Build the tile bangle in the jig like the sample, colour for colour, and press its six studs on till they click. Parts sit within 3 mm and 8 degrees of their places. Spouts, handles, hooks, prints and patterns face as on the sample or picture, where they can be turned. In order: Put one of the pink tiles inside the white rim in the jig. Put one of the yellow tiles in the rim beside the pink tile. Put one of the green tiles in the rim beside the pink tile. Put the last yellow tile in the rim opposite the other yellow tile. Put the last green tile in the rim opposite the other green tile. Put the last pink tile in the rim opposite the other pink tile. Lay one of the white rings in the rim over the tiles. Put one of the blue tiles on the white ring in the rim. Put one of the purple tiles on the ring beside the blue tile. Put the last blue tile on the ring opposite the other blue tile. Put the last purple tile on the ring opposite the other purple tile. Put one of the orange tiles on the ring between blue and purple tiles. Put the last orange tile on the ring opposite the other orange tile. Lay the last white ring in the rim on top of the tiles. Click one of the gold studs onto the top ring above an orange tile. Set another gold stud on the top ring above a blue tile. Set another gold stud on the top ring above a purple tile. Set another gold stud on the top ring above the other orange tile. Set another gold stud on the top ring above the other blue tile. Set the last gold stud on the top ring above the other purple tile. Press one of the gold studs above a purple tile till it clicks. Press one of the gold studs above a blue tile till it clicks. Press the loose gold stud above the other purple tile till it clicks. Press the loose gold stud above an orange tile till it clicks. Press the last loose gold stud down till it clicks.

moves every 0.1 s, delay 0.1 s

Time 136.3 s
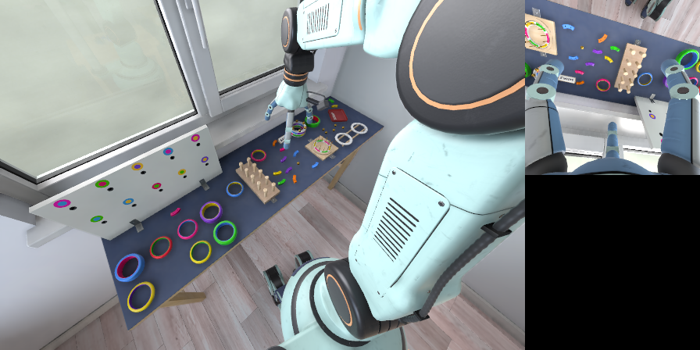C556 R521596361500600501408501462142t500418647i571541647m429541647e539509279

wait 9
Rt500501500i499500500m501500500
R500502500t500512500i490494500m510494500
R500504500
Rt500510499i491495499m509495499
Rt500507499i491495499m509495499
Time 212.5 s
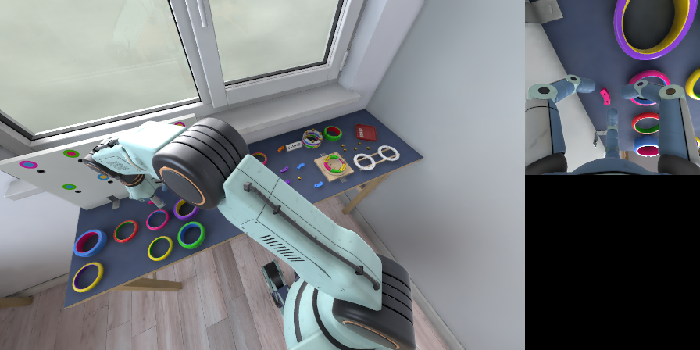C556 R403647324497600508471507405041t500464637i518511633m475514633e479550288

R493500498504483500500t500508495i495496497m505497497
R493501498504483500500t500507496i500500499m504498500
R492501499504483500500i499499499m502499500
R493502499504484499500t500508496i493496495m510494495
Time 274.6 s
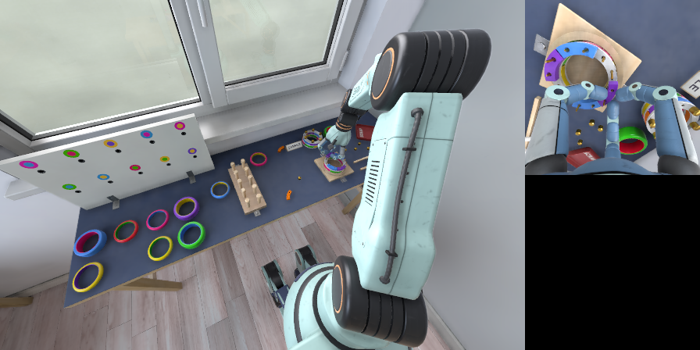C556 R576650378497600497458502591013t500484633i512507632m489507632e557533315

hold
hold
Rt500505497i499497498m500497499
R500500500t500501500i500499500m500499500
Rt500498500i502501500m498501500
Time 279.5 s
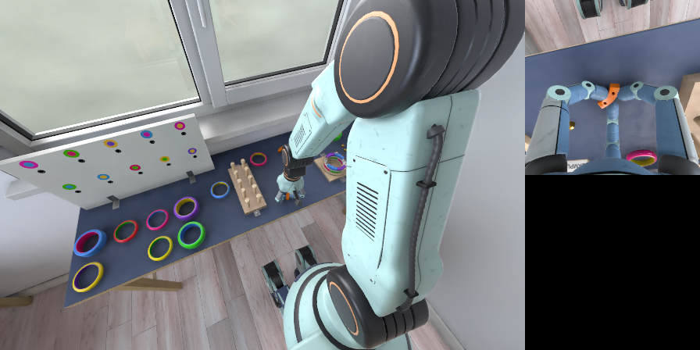C556 R525659332500600500405500531015t500484633i513508633m487508633e534518295

Rt500506496i496496495m504497496
hold
Rt500506497i495495496m505496496
Ri497495498m503495498
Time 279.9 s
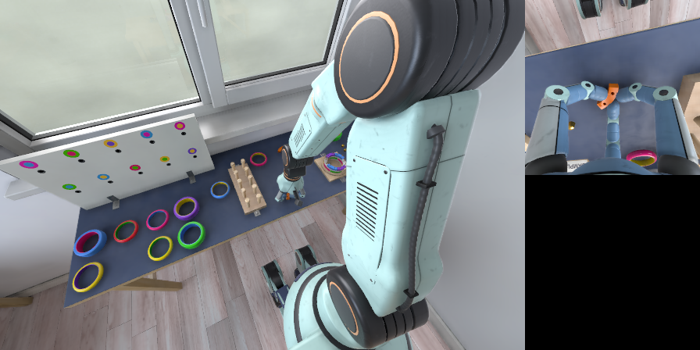C556 R525659332500600500405500531012t500484632i511508631m490508631e534518295

hold
Ri499495498m501495498
R500496500
R500489500
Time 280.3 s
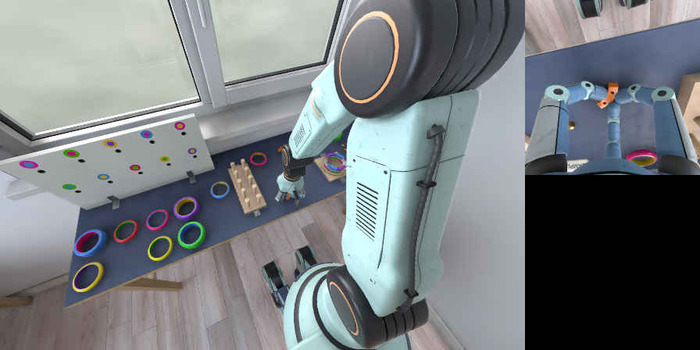C556 R525659332500600500405500531011t500483632i509507631m491507631e534518295

R501482500i500494498m500494498
R502476501
R505474504500499500500
R509473509i501494499
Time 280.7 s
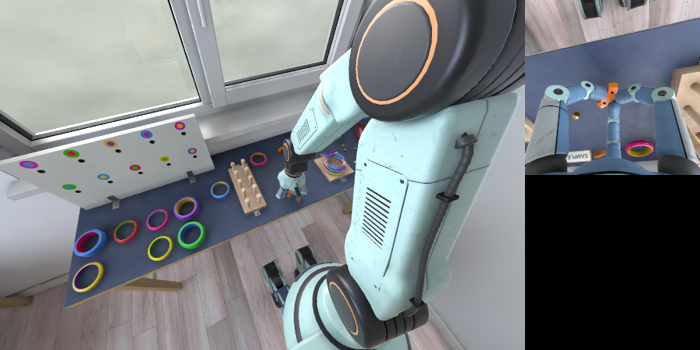C556 R526652332500600500405500531011t500483633i509507631m491507631e536514289

R516475515499498500500
R524479520499496500500
R531485526500495500500
R536492530500494500500t500508495m499495498
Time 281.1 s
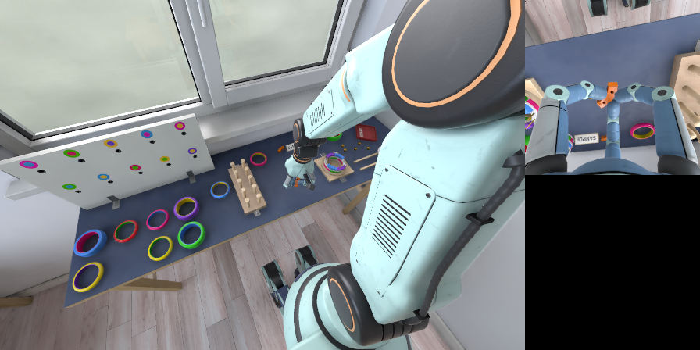C556 R533641338500600500404500528011t500483633i510507631m490507631e540511283

R539496533500494500500
R542499535501494499500
R541501535501494499500
R539502533500494499500
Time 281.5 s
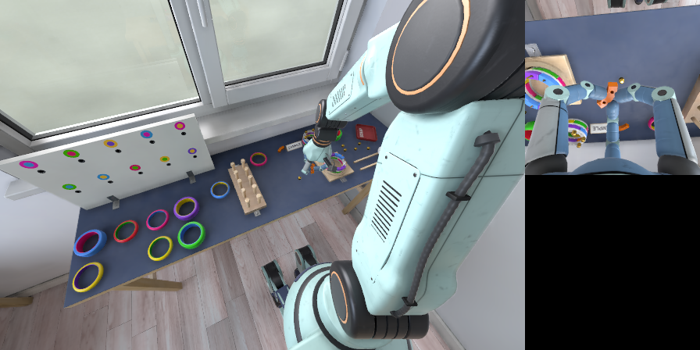C556 R550639351500600500402500519012t500483633i510507631m489506631e544514291

R536504530501495499500
R532508527501495500500
R523510520501496500500
R514511511
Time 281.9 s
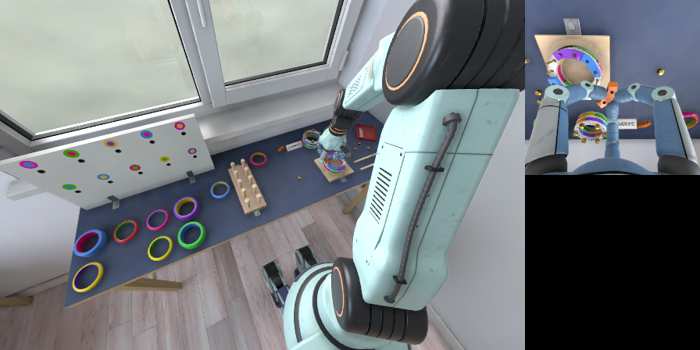C556 R566640365500600500401500511012t500483633i510507631m489506631e550521301

R506508505
R502503502500500499500
R500501500
hold
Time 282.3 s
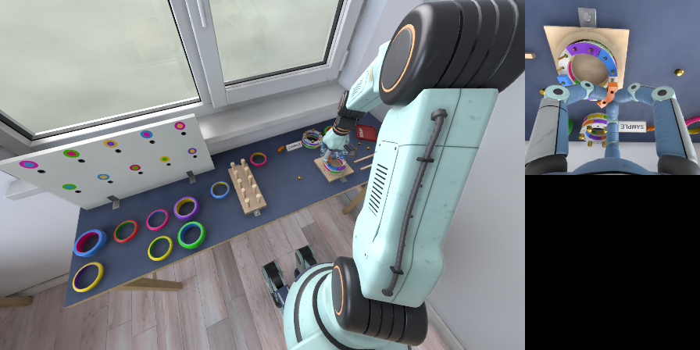C556 R570644368500600500400500509012t500483633i510507631m489506631e552524305

hold
hold
R500500500500500503500
R499500501499499507500
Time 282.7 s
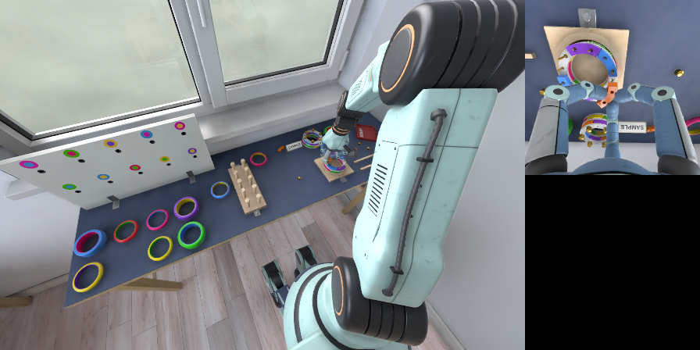C556 R570644368500600500400500509012t500483633i510507631m489506631e552524305

R499501501498499507500
R500503501
R500504500
R500505500
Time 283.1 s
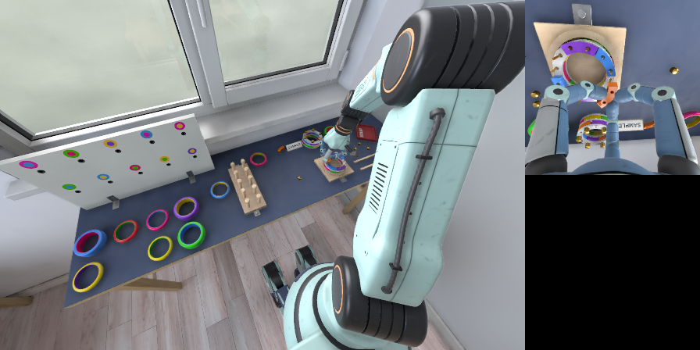C556 R569645368492600498401493508012t500483633i510507631m489506631e554525307

R500506500
R500506500
R500505500
R500505500
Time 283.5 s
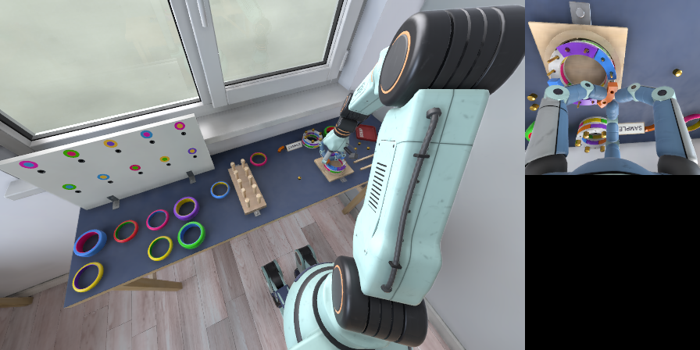C556 R569647368492600498401493508012t500483633i510507631m489506631e554526308

R500505500
R500505500
R500505500
R500505500
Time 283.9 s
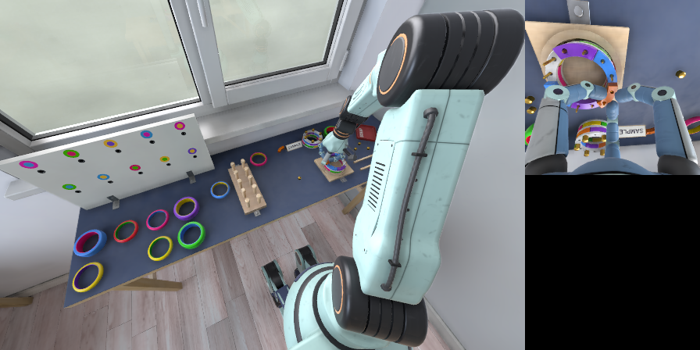C556 R569649368493600498401493508012t500483633i510507631m489506631e554527309

R500504500
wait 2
R500500500
hold
Rt500504497i500497499m501498499
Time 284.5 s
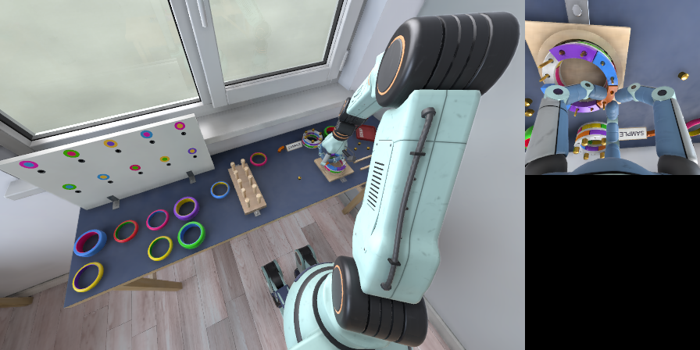C556 R569651368492600498401493508012t500483633i510507631m489506631e555528310

R500499500t500500501i500499500m501500500
Rt500498500i502501500m498501500
R500499500t500495500i504502500m496502500
R500496500t500495499i505503500m495502500
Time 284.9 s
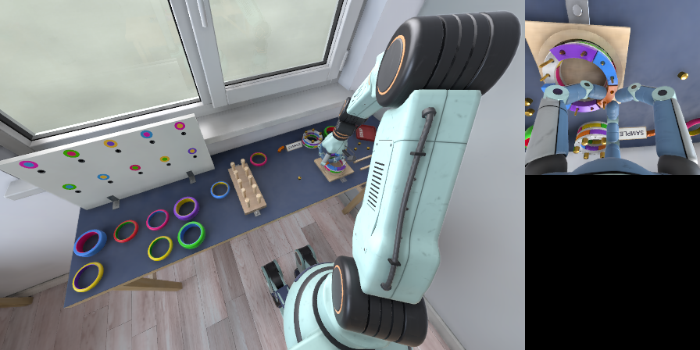C556 R569650368493600498401493508014t500481633i511507631m488507631e555527310

R500489500t500498499i506503500m496502500
R496486497500502500500i504502501m497502501
R490488493501505499500t500501500i503501501
R478492498503508498500m498501501
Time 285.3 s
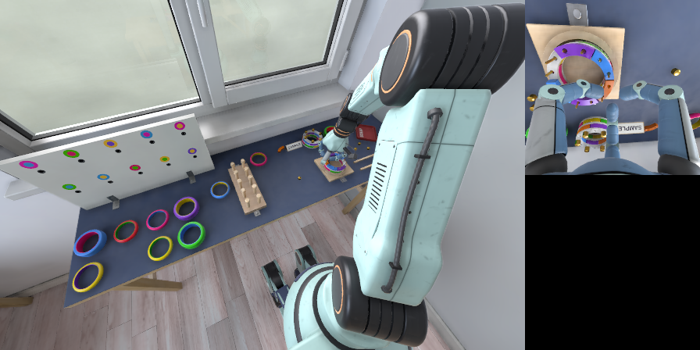C556 R568646367493600499401493510024t500478632i516510632m483509631e554525307

R463497510505511498500
R454500520506513498500
R452500524506513498500
R452500524506513499500i501500500
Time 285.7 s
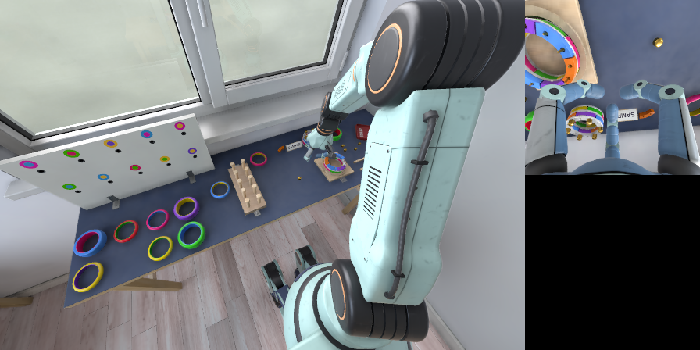C556 R552645373497600507404495527025t500479633i517510632m482510632e547523305

R453501524507513499500
R456503524506512499500
R459505523506512500500
R465510521506510500500
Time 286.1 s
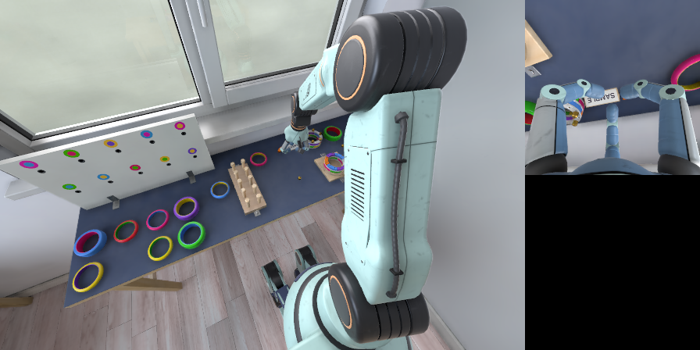C556 R532645384501599516410494544026t500479633i518510632m482510632e538526308

R472515519505508500500
R481516515503505500500
R490515509502503501500
R497510504
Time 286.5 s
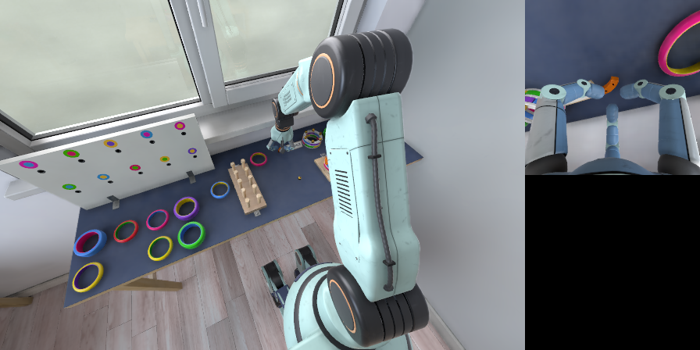C556 R521651391503598522415491552026t500479633i518510632m482510632e532533313

hold
R500501500
hold
hold
hold
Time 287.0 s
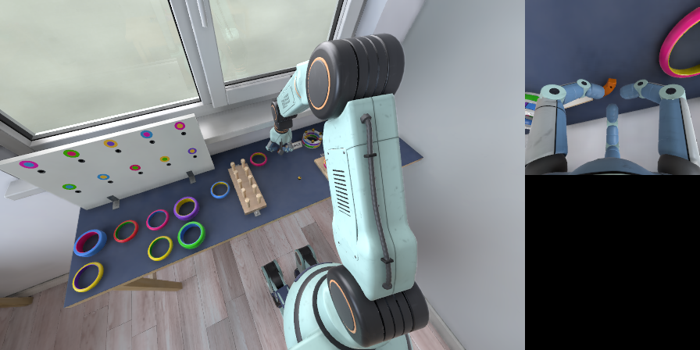C556 R521653392503597522416490553026t500479633i518510632m482510632e532534315

R500504500
R500508501
R500510502
R500511502
R500509502
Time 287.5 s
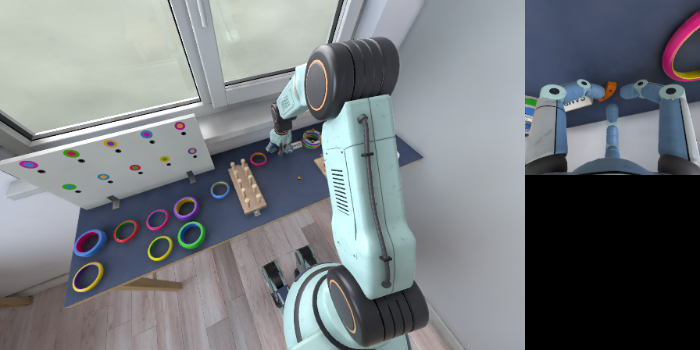C556 R521656393503597522416490553026t500479633i518510632m482510632e531536316

R500507502
hold
hold
hold
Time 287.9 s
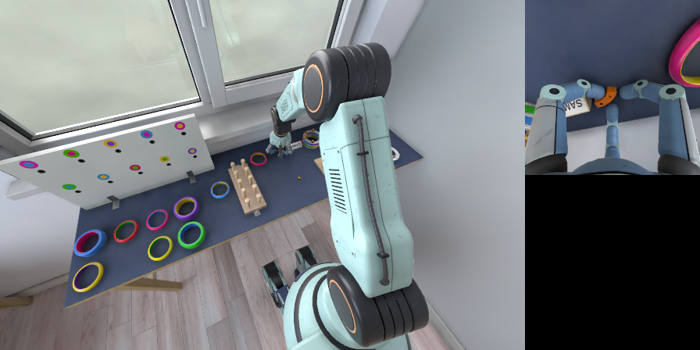C556 R521659393503597522416490553026t500479632i518510632m482510632e531538318

Rt500505500i496498500m504498500
hold
Rt500505500
Rt500504500i496498500m504498500
Rt500499500m504498500
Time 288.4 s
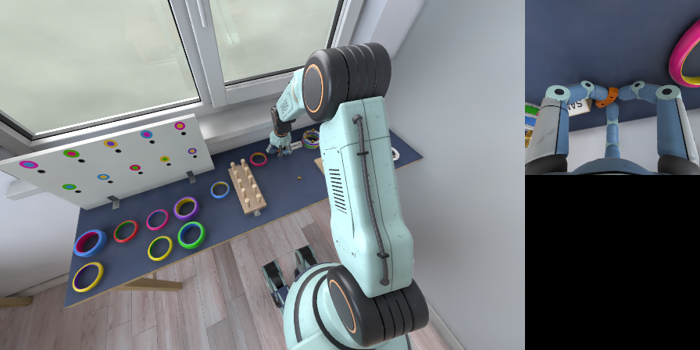C556 R521659393503597522416490553017t500484633i515508632m485508632e531538318

Rt500500499i499499499m501499499
Rt500502498i498498498m502498498
Rt500505497i496497496m504497496
Rt500505497
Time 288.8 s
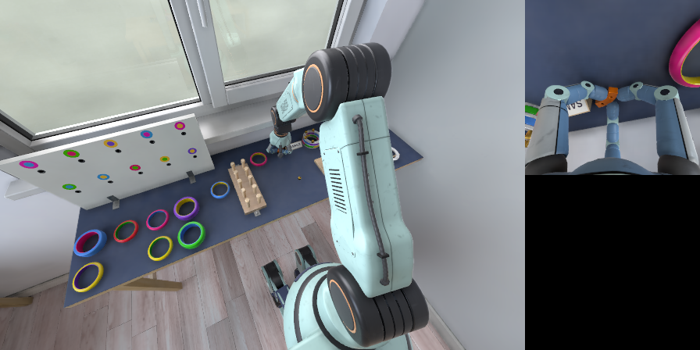C556 R521659393503597522416490553015t500484632i512508632m488508632e531538318

Rt500506497i496496497m505496497
Rm503496498
hold
Ri498495498m502495498
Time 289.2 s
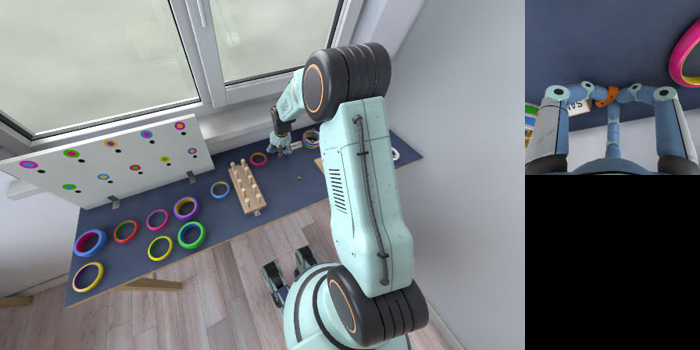C556 R521659393503597522416490553012t500484632i510508631m490508631e531538318

R500497499
R500490498
R501482496500501500500t500505497i500495499m500495498
R502477493499503500500i501496500m499496499
R508475491499509502500
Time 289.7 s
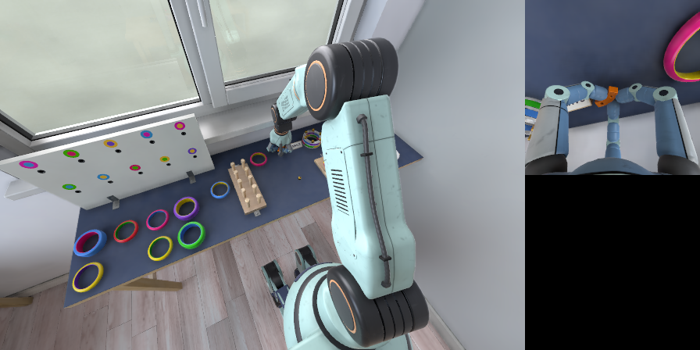C556 R521655392503597523416490553012t500484632i510508631m490508631e532535315

R517475489499518504500
R527480488498526506500
R534486487497533507500
R539492488497538507500
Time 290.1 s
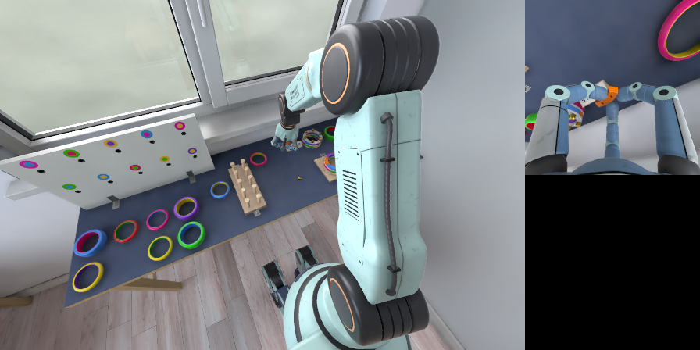C556 R528645388502598520432487572014t500484632i512507632m488507632e536528309

R542497488497541507500t500507496i499495498m502496498
R543499488496543507500i498495497m503495498
R544500487496544507500i498494497m503495497
R544500487496544506500t500506496
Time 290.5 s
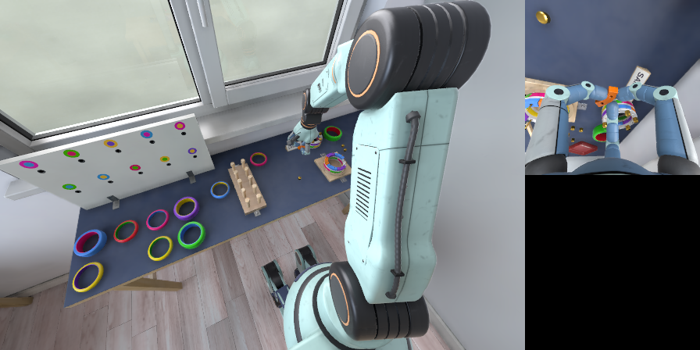C556 R546643382502599514488486598014t500484632i512507632m488507632e543525306

R543500487496544504500
R543500488496544504500
R544500487496543504500
R543500488496542503500
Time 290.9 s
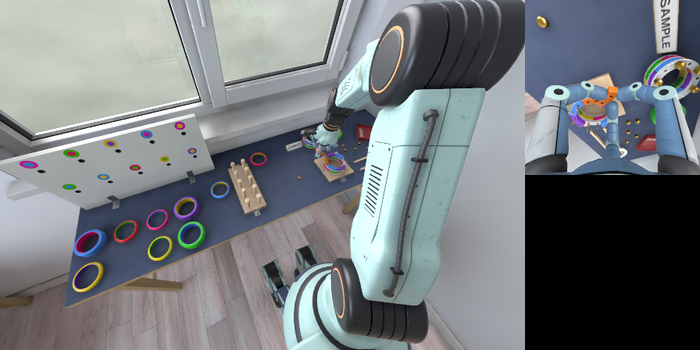C556 R565643376501600508554493584014t500483632i512507632m488507632e550524306

R541500488496542502500
R538500489496539501500
R534501490497535500500
R528502492498528500500
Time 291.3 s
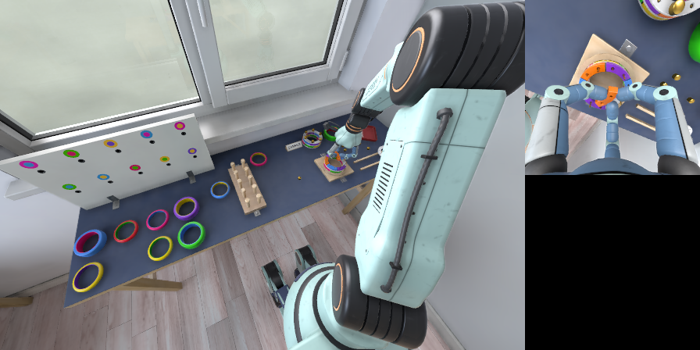C556 R583643370499600503593500537014t500483632i512507632m488507632e558525306

R518503495498518500500
R510503497499510499500
hold
hold
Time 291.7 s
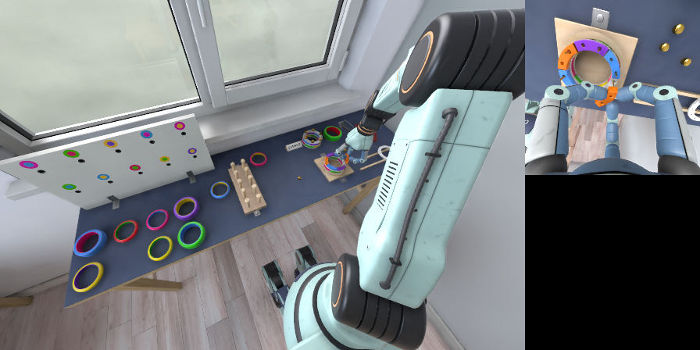C556 R592644367500600500600500507014t500483632i512507632m488507632e561526307

hold
hold
hold
R499500501493500497500
R499500503482500492500
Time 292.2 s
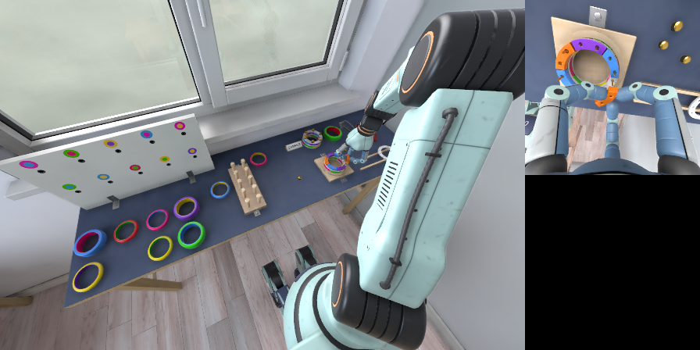C556 R592644367500600500600500507014t500483632i512507632m488507632e561526307

R499502504481500490500
R500504503490501494500
R500505500
R500505499
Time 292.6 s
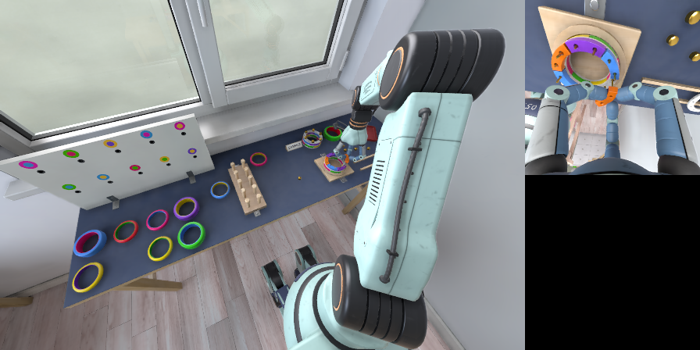C556 R592644367510597479599491507014t500483632i512507632m488507632e560533314

R500505500
R500506500m502495498
R500506500
R500505500
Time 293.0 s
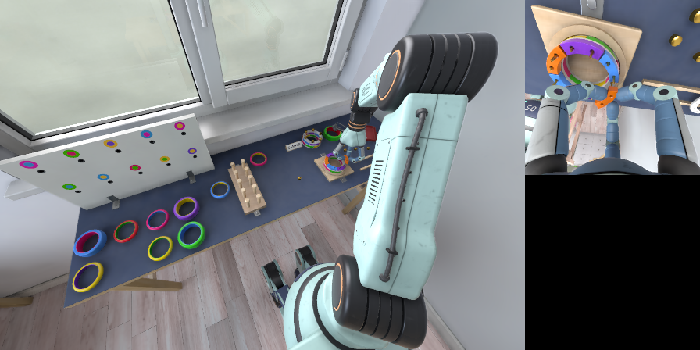C556 R592647368510597479599491507014t500483632i512507632m488507631e561534316

R500505500
R499506500
R499506500
R500506500
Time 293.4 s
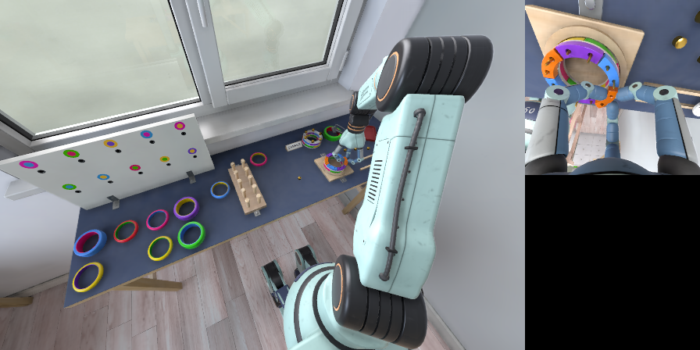C556 R592649367510597479599491507014t500484632i512507632m488507632e561535316

R500504500
R500502501
hold
hold
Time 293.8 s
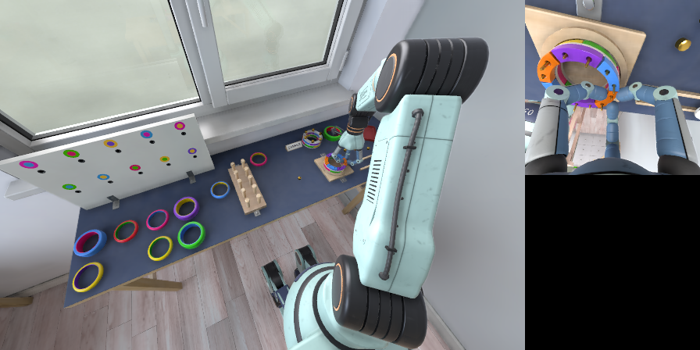C556 R592651368510597479599491507014t500484632i512507632m488507632e561536317

R500500500t500505497i498496498m501496498
Rt500502499i499499499m500499499
Rt500499500i501501500m499501500
R499498500t500496500i503502500m497502500
R500494500t500494500i505502500m495503500
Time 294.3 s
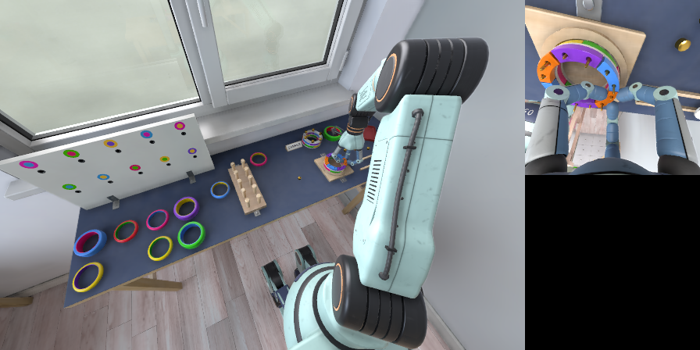C556 R592651367510597479599491507014t500483632i512508632m488507632e561536317

R500490500t500485501i515508501m485508501
R500485500t500483508i524513515m476513515
R501482499t500469513i527515513m474515513
R502479498t500471511i526515510m474515510
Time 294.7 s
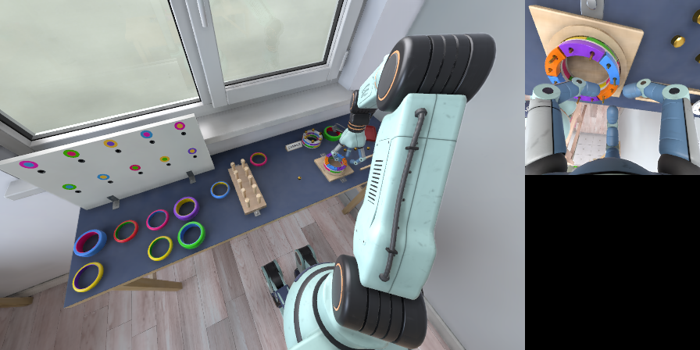C556 R592646367510597479599491507044t500469635i525515636m474515636e560534315

R505479497500499500500i518510503m482510503
R515484496501498501500i511506501m489506501
R525492496501498502500
R531496500502497502500t500498500
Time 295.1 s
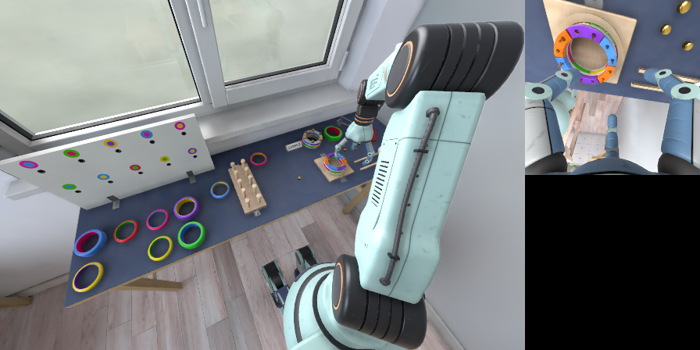C556 R595638366510598480599491508103t500441647i551529647m448529647e561530311

R533498505503496502500
R535499509503496502500
R536500512504496503500
R536501513504496503500
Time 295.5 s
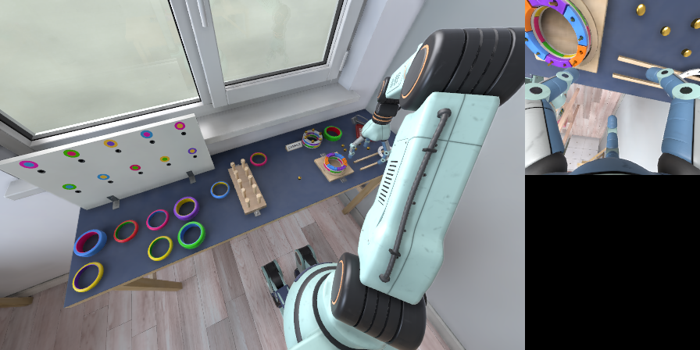C556 R609637368508598484599494513106t500439646i553530646m447530646e568532312

R536500514504495502500
R535500515504495502500
R534501515504496502500
R533502514504496502500
